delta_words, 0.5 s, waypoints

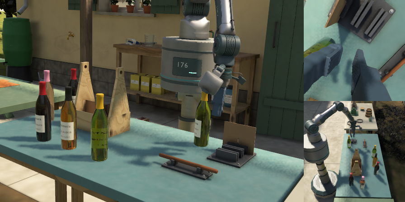R 254 346 1308, -6 100 3, -33 1 -95, 22. Base. Camera 514, 1 23 97, 100 -4 0

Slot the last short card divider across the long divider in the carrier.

R right 124 down 12 near 8 tipaway 1 cw 16 tipleft 1 B500500500
